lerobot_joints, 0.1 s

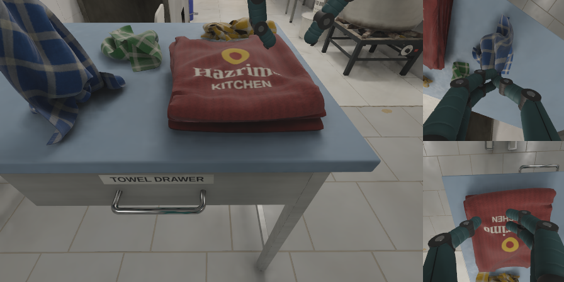R joints 81 42 -61 93 83 -97 -26, 473 -101 961, 0 0 -100, -2 100 0, 40, tips 0 -29 145, 12 28 146, -12 28 147. L joints 86 69 -64 93 89 -89 -21, 530 282 1048, 19 1 -98, -42 90 -8, 0, tips 0 6 145, 12 -3 146, -12 -2 146. Torso joints 487. Base. Head 0 45. Camera 190 -1 1047, 71 0 -70, 0 -100 0
{"right_j1.pos": 80.8, "right_j2.pos": 42.4, "right_j3.pos": -60.6, "right_j4.pos": 93.1, "right_j5.pos": 83.3, "right_j6.pos": -97.1, "right_j7.pos": -25.8, "right_grip.pos": 31, "right_thumb_x.pos": 0.0, "right_thumb_y.pos": -28.8, "right_thumb_z.pos": 145.3, "right_index_x.pos": 11.5, "right_index_y.pos": 27.9, "right_index_z.pos": 146.3, "right_middle_x.pos": -11.5, "right_middle_y.pos": 28.0, "right_middle_z.pos": 146.5, "left_j1.pos": 85.9, "left_j2.pos": 68.8, "left_j3.pos": -63.6, "left_j4.pos": 92.9, "left_j5.pos": 89.2, "left_j6.pos": -89.0, "left_j7.pos": -21.5, "left_grip.pos": 0, "left_thumb_x.pos": 0.0, "left_thumb_y.pos": 6.1, "left_thumb_z.pos": 144.8, "left_index_x.pos": 11.5, "left_index_y.pos": -2.7, "left_index_z.pos": 146.3, "left_middle_x.pos": -11.5, "left_middle_y.pos": -1.5, "left_middle_z.pos": 145.9, "t1.pos": 487.3, "forward.pos": 0.0, "left.pos": 0.0, "turn_left.pos": 0.0, "pan.pos": -0.1, "tilt.pos": 44.7}

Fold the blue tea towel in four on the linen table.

{"right_j1.pos": 80.8, "right_j2.pos": 42.3, "right_j3.pos": -60.7, "right_j4.pos": 93.0, "right_j5.pos": 83.3, "right_j6.pos": -97.1, "right_j7.pos": -25.8, "right_grip.pos": 32, "right_thumb_x.pos": 0.0, "right_thumb_y.pos": -29.4, "right_thumb_z.pos": 145.1, "right_index_x.pos": 11.5, "right_index_y.pos": 27.7, "right_index_z.pos": 146.3, "right_middle_x.pos": -11.5, "right_middle_y.pos": 28.2, "right_middle_z.pos": 146.6, "left_j1.pos": 85.9, "left_j2.pos": 68.9, "left_j3.pos": -63.5, "left_j4.pos": 92.9, "left_j5.pos": 89.2, "left_j6.pos": -88.9, "left_j7.pos": -21.5, "left_grip.pos": 0, "left_thumb_x.pos": 0.0, "left_thumb_y.pos": -16.9, "left_thumb_z.pos": 130.8, "left_index_x.pos": 11.5, "left_index_y.pos": 16.4, "left_index_z.pos": 136.3, "left_middle_x.pos": -11.5, "left_middle_y.pos": 16.5, "left_middle_z.pos": 136.2, "t1.pos": 487.3, "forward.pos": 1.9, "left.pos": 19.9, "turn_left.pos": 0.0, "pan.pos": -0.1, "tilt.pos": 44.7}
